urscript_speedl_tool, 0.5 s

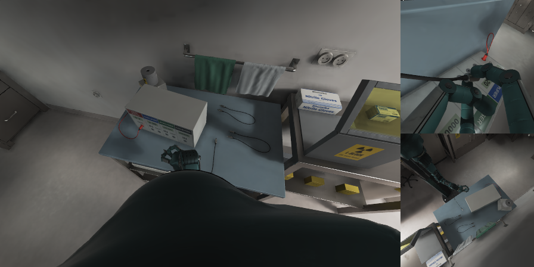R -166 715 308, -66 53 54, -40 -85 35, 21, tips 0 29 104, 13 8 150, -11 7 149. Base. Camera 812, 0 86 51, 100 0 0

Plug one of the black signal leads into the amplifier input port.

speedl(in_tool([0.056, 0.059, 0.002, 0.00, -0.06, 0.01]), a=5)
rq_move(244)
set_thumb([0.000, 0.000, 0.000])
set_index([0.000, 0.000, 0.000])
set_middle([0.000, 0.000, 0.000])
set_base([0.000, 0.000, 0.000])
